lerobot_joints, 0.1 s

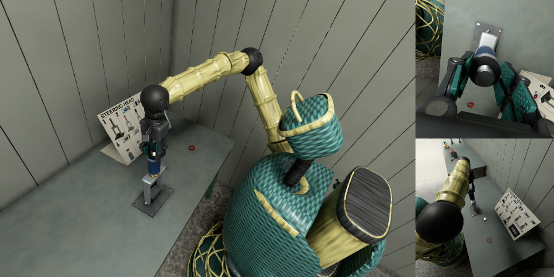R joints 132 8 83 103 131 81 -15, 491 225 318, 0 1 -100, 97 24 0, 46. Torso joints 401. Camera 65 564 887, 40 -65 -65, -74 -64 18
{"j1.pos": 132.4, "j2.pos": 7.6, "j3.pos": 83.0, "j4.pos": 102.6, "j5.pos": 131.4, "j6.pos": 81.1, "j7.pos": -14.7, "grip.pos": 41, "t1.pos": 401.3}

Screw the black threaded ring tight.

{"j1.pos": 137.5, "j2.pos": 6.7, "j3.pos": 78.1, "j4.pos": 102.5, "j5.pos": 136.0, "j6.pos": 77.3, "j7.pos": 8.9, "grip.pos": 36, "t1.pos": 401.3}
